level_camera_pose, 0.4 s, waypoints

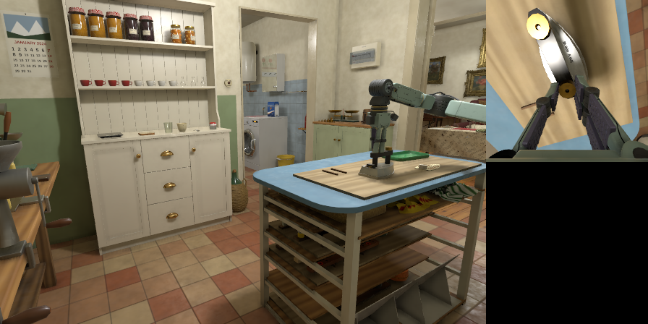R 560 212 1169, 0 100 0, 15 0 -99, 25. Base. Camera 1129, -1 22 98, 100 3 0
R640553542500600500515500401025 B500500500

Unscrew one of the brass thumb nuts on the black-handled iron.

R640553542500600500504500400037
